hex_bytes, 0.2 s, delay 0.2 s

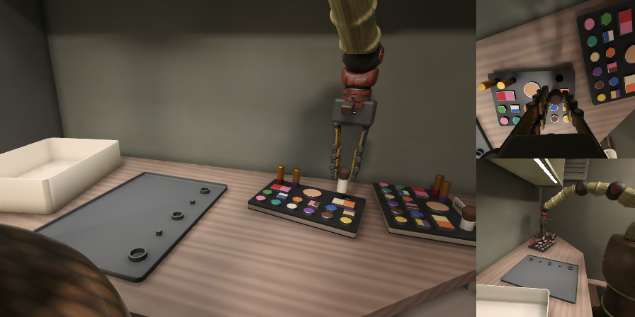R 279 245 676, -1 100 -1, 87 0 -50, 30. Base. Camera 350, 1 31 95, 100 -2 0

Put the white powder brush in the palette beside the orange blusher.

822816837800800800D04800800800
